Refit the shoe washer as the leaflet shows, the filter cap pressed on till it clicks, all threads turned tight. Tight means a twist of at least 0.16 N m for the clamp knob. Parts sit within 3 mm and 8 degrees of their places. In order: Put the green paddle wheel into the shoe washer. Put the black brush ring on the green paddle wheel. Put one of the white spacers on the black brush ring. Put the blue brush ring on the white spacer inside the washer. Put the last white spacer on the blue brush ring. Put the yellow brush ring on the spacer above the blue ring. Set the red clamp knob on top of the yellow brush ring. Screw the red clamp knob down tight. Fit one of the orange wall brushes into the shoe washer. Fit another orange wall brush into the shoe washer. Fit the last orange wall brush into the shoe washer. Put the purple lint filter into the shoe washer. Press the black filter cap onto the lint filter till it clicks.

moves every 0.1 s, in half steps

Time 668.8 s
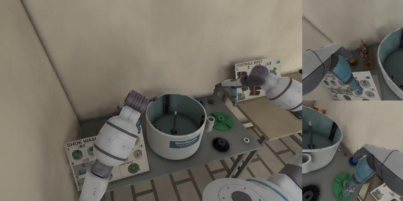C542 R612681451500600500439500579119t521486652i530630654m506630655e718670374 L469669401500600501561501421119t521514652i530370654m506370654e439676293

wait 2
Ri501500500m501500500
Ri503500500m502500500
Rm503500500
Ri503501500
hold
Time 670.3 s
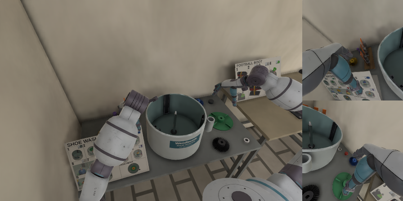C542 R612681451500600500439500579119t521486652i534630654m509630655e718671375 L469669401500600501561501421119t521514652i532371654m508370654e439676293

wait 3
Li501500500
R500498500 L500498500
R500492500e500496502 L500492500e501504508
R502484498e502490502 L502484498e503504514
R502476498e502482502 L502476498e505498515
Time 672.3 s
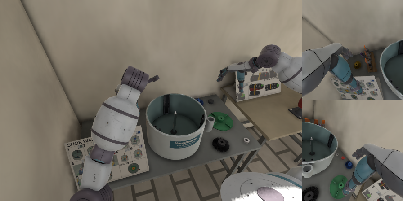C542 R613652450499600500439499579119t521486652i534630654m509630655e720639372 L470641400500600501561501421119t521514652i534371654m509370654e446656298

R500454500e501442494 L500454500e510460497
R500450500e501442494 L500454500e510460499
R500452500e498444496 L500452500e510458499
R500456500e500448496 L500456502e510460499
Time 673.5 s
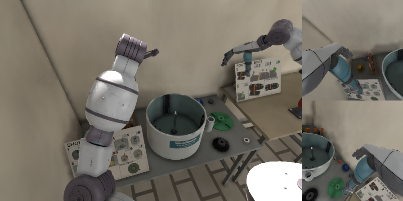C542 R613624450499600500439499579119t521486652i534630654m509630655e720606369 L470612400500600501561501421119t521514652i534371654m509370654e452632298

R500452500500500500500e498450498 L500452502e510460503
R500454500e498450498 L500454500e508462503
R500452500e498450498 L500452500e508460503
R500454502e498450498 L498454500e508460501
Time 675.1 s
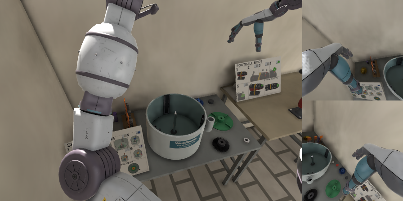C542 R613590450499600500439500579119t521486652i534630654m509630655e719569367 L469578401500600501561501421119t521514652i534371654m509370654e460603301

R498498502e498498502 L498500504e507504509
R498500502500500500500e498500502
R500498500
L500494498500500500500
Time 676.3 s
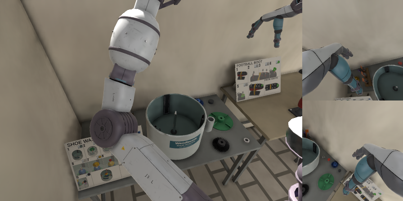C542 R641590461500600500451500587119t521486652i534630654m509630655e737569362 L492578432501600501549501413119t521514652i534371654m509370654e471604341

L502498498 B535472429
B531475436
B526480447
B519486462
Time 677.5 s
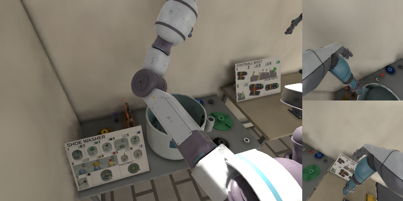C542 R693590469500600500473500596119t521486652i534630654m509630655e760569351 L542578477500600501526501404119t521514652i534371654m509370654e496604388

hold
hold
hold
E503501
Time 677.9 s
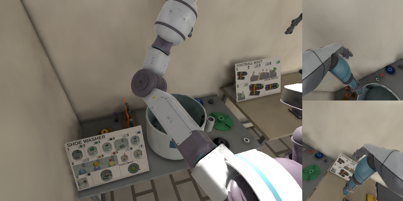C542 R693589469500600500473500596119t521486652i534630654m509630655e760568351 L542578477500600501526501404119t521514652i534371654m509370654e496604388

E519507
E547518
E583531
E615543
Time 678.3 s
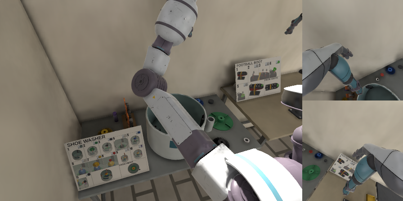C542 R693590469499600500473500596119t521486652i534630654m509630655e760568351 L542578477500600501526501404119t521514652i534371654m509370654e496604388

E637551
E646554
E641552
E622545
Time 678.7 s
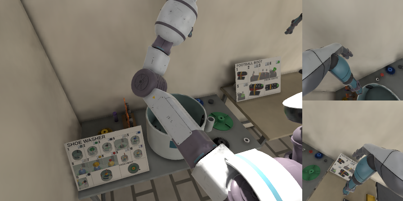C542 R693590469500600500473500596119t521486652i534630654m509630655e760568351 L542578477500600501526501404119t521514652i534371654m509370654e496604388

E590533
E553520
hold
hold
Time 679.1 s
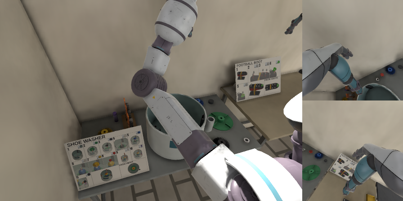C542 R693590469500600500473500596119t521486652i534630654m509630655e760568351 L542578477500600501526501404119t521514652i534371654m509370654e496604388

hold
hold
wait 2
R499500499
R485498489500494500500
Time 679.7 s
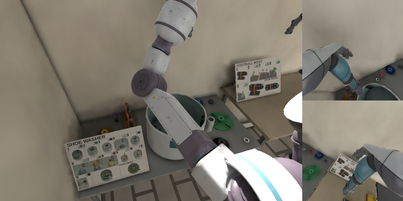C542 R693590469500600500473500596119t521486652i534630654m509630655e760568351 L542578477500600501526501404119t521514652i534371654m509370654e496604388

R458494466500480500500e498492490
R423488433500464500500e498484479
R395486399499450499500e498478470
R378486370499440499500e499478466
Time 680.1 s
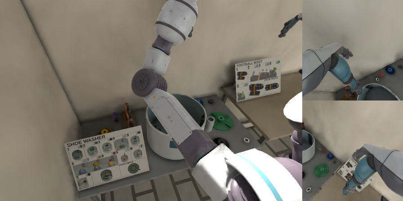C542 R677588453501600500448501585119t521486652i534630654m509630655e760566348 L542578477500600501526501404119t521514652i534371654m509370654e496604388

R373492351500434500500e500478459
R381500343499434501500e500480456
R397506346499438501500e500482459
R418510363497446503500e500488465
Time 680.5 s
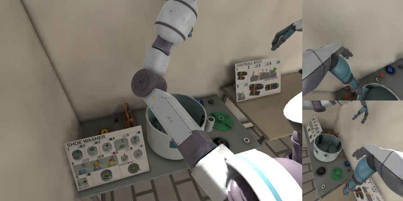C542 R654588422502600502416501555119t521486652i534630654m509630655e759561339 L542578477500600501526501404119t521514652i534371654m509370654e496604388

R441510393496458504500e502492472
R464508430496474504500e501496484
R483504468497488503500e503500494
Re501502501
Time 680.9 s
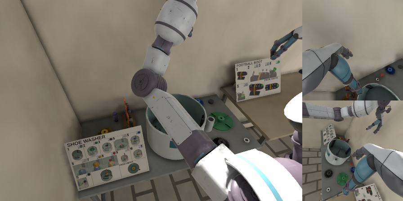C542 R647590410501600501409500541119t521486652i534630654m509630655e760559334 L542578477500600501526501404119t521514652i534371654m509370654e496604388

R500502500
hold
hold
hold
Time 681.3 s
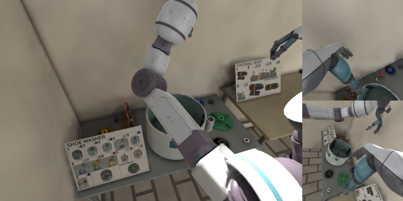C542 R647590410500600500409500541119t521486652i534630654m509630655e760560335 L542578477500600501526501404119t521514652i534371654m509370654e496604388

R504502501
R509504505
R516506509500502503500e507512496
R520508513e510514493
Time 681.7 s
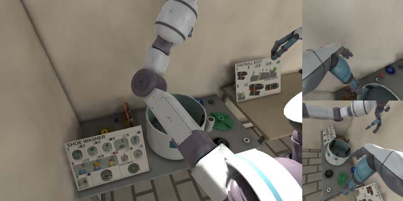C542 R649590411499600500409499541119t521486652i534630654m509630655e761561334 L542578477500600501526501404119t521514652i534371654m509370654e496604388

R526508516502504504500e512520493
R530512517502506504500e515526492
R535516519500506506500e518530492
R538520521500504506500e520534494
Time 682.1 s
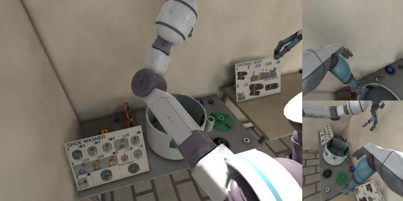C542 R656593415495600501410495544119t521486652i534630654m509630655e764567333 L542578477500600501526501404119t521514652i534371654m509370654e496604388

R542522525502506504500e521538492
R543528527502506504500e521544495
R543532530500506506500e523548496
R543538530500504506500e521550501
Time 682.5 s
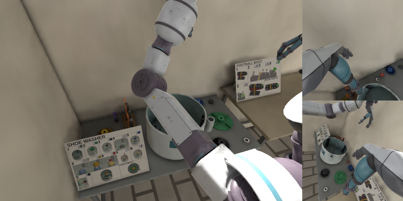C542 R664599421490600501413491548119t521486652i534630654m509630655e769576332 L542578477500600501526501404119t521514652i534371654m509370654e496604388

R542544531500504506500e521552501
R539548531500504506500
R534554531500504506500
R528558532499502507500e516560512
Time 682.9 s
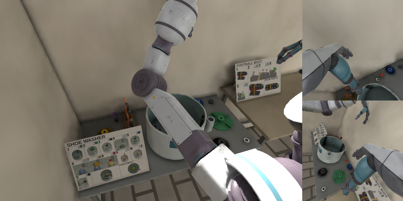C542 R672609427485599502415487550119t521486652i534630654m509630655e773588333 L542578477500600501526501404119t521514652i534371654m509370654e496604388

R522562532e515564519
R517566535499500504500e512566525
R510570534499498504500e508564529
R503572532499496504500e505564532
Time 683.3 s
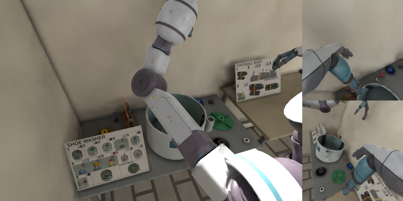C542 R675621433481598500415484550119t521486652i534630654m509630655e776601337 L542578477500600501526501404119t521514652i534371654m509370654e496604388

R494572530499494501500e503560535
R485572530499494501500e497560544
R478572529500494500500e496556543
R471572528500492500500e493548546
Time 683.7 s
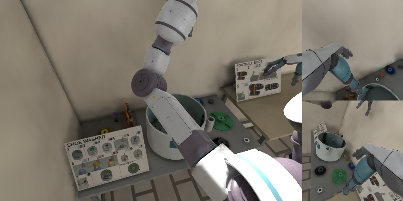C542 R672638440480598499413482546119t521486652i534630654m509630655e775613345 L542578477500600501526501404119t521514652i534371654m509370654e496604388

R467572524500490497500e490542548
R460566523500488497500
R457566520501488496500
R455562518501488496500e483530553
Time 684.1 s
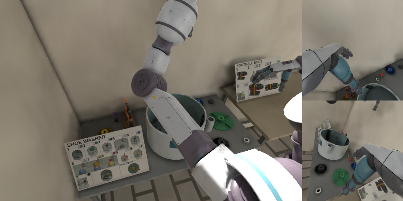C542 R664652444482598497409484538119t521486652i534630654m509630655e773622356 L542578477500600501526501404119t521514652i534371654m509370654e496604388

R457558517501488493500e479522552 Le497498500
R455552516503488491500e481514553
R455552513503488491500e479514549
R454550511504486493500e476508552
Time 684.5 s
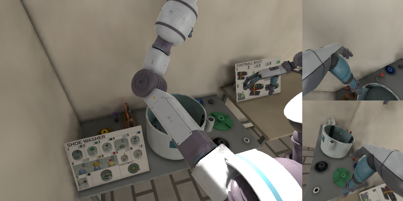C542 R656663447487599496405489530119t521486652i534630654m509630655e768626366 L542578477500600501526501404119t521514652i534371654m509370654e496604388

R457544511504486493500e476506546
R463540507503488491500e479504540
R466536504503490491500e479498538
R472534504504492493500e480496533
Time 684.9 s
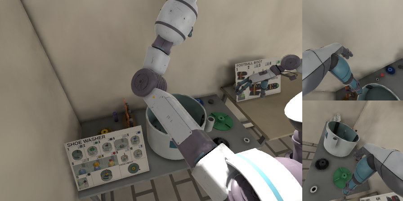C542 R649670449492600497403493523119t521486652i534630654m509630655e764626375 L542578477500600501526501404119t521514652i534371654m509370654e496604388

R476526505504492493500e485494527
R479522505504492493500e483494527
R480520503504492493500e487494523
R483516503503494494500e488492519
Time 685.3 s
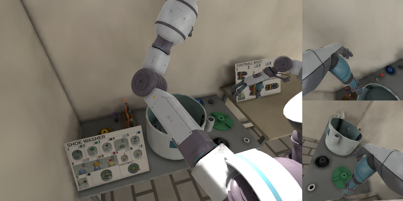C542 R644676450498600499401498517119t521486652i534630654m509630655e760625381 L542578477500600501526501404119t521514652i534371654m509370654e496604388

R489516500501496496500e488496516
R493508502501496499500e496496507
R494508500501498499500
hold
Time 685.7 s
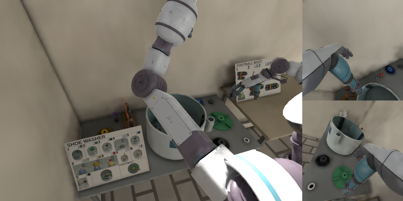C542 R643678450500600500401500515119t521486652i534630654m509630655e759624383 L542579477500600501526500404119t521514652i534371654m509370654e496605388

R499496501
hold
hold
hold
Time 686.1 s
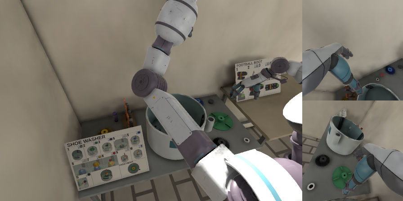C542 R643678450500600500401500515119t521486652i534630654m509630655e759624383 L542578477500600501526501404119t521514652i534371654m509370654e496604388

R477510528494500497500t500503501i499497501m500497500 L461502486500486500500t500497501i500506501m500503500e462478470
R457524555490500496500t500506501i499493501m500493500e446506570 L424504470500472500500t500494501i500509501m500507500e424458440
R443546564486500495500t500509501i500490501m500491500e434520583 L392502460500464500500t500491501i500511500m500510500e407444418
R448580553483502495500t500510501i500490500m500490500e436536574 L385522459499462499500t500490501i500510500m500510500e415456421
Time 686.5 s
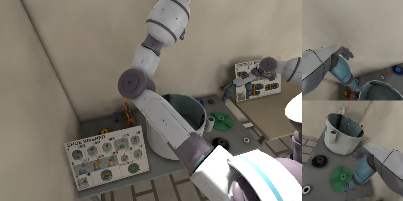C542 R635685459502600492401504515107t522494653i534621655m509622654e750626394 L527580471500600500544500410105t522506653i534382655m509378654e484598379

R459584549484502496500t500510500i500491500m500489500e441526560 L394506458501462499500t500490500i500510500m500510500e423444409
R474600536486502495500t500511500i500490500m500489500e448532550 L401510457500462500500t500490500i500510500m500510500e430446410
R484608523486502495500t500510500i500490500m500489500e455538540 L401520457500462500500t500490500i500511500m500511500e439452413
R486610517486502495500t500510500i500489500m500489500e459540533 L398524457500462500500t500490500i500511500m500511500e448456415
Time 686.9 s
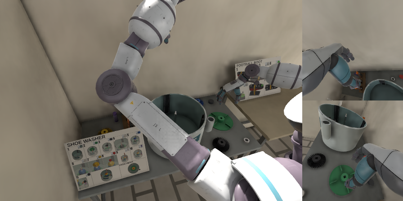C542 R630704466505598480402508516080t522507653i533608655m509608654e739632405 L506583462500600501567501426080t522493653i534396655m509392654e470587361

R489610515484504496500t500510500i500490500m500490500e460542528 L397536458500462500500t500489500i500505500m500511500e455456417
R492610512484504496500t500506500i500498500m500497500e460544525 L400542461500462500500i500503500m500505500e462462421
R496602507487502496500t500498500i500501500m500499500e464542521 L404550462500462500500t500498500m500504500e465486438
R499590504490502496500t500499500i500498500m500498500e468538517 L411556463500462500500t500502500m500501500e467514456
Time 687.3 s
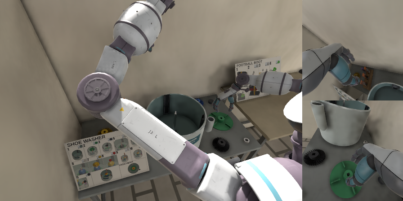C542 R628726468507595470402513516070t522513654i533603655m509602655e730641411 L485592454500600501584500446065t522485654i534400655m509400654e461581345

R499568501494502497500t500503500 L417566466499462501500t500496500i500503500m500504500e471526467
R500546500t500511499i500495499m500495499 L423574469499462501500t499500500i500501500m500501500e476512464
R500524500500500500500t500501500i500499500m500499500 L431582471499462501500t500499500i500501500m500501500e479514470
Rt500501500i500499500m500499500 L438588472500462500500t500499500i500499500m500499500e481520477
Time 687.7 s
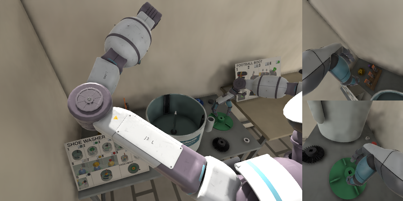C542 R628734468508594467402514517059t522519653i533598654m509598654e727646412 L471606449500600501595500468063t521484654i534402655m509402655e456585337

Rt500497500i500501500m500502500 L450596478499462501500t500499500e487516485
Rm500501500 L456602483499462501500e491514492
L466604487499462501500e499502499
L473608488500462500500e500510508
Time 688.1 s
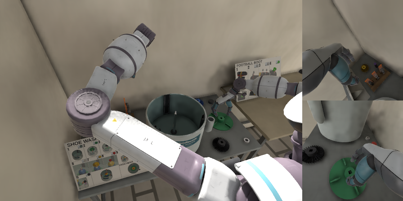C542 R628734468508594467402514517063t521516653i533599654m509600654e727646412 L461629445500600500600500498063t522484654i534401655m509401655e454588335

L483598492500466500500e505504513
L489594495500470500500e506508520
L491582497499472501500e506514522
L494574497499474501500e505522524
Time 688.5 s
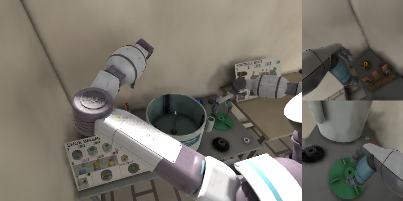C542 R628734468508594468402514517063t521516653i533599654m509600654e727645412 L459646444500600500598500518063t522484654i534401655m509401655e454590338

L499548499
L500516500500494500500
hold
hold
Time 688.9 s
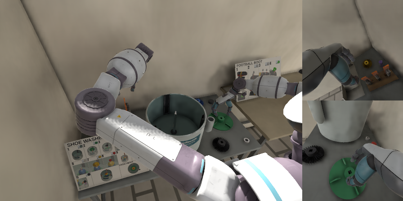C542 R628734468508594467402514517063t521516653i533599654m509600654e727646412 L459652444500600500597500525063t522484654i534401655m509401655e455592340

hold
hold
L500502503
hold
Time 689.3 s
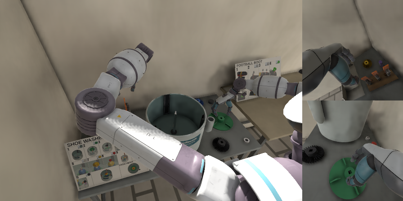C542 R628734468508594467402514517063t521516653i533599654m509600654e727646412 L459652444500600500597500525063t522484654i534401655m509401655e455592341

hold
L500500500
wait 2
R503512497t500501500
R505526494t500506500i500498500m500498500
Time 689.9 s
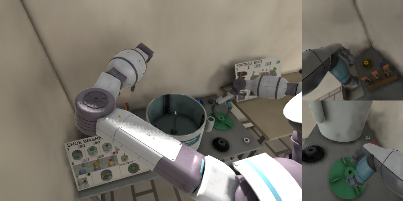C542 R629736468508594467402514517063t521517653i533599654m509600654e727646412 L459652444500600500597500525063t522484654i534401655m509401655e455592341

R505540494t500502500i500499500m500499500
R501542499t500503500i500498500m500499500
R501538499t500499500m500499500
R500528500
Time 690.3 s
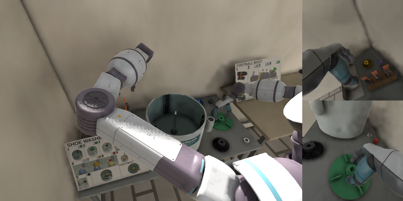C542 R629743467508594467402514517058t522519653i533597654m509598654e726650412 L459652444500600500597500525063t522484654i534401655m509401655e455592341

R500516500
R499510499
hold
hold
